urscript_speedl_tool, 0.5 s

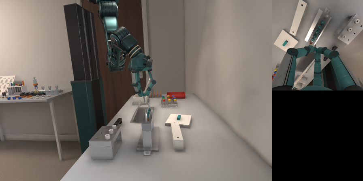R 15 124 627, 0 100 -1, -99 0 16, 6, tips 0 -21 152, 6 3 153, -6 3 153. Base. Camera 317, -1 18 98, 100 7 0

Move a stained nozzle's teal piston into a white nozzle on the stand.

speedl(in_tool([0.183, 0.138, 0.009, 0.00, 0.00, 0.02]), a=5)
rq_move(239)
set_thumb([0.000, 0.000, 0.000])
set_index([0.000, 0.000, 0.000])
set_middle([0.000, 0.000, 0.000])
set_base([0.000, 0.000, 0.000])
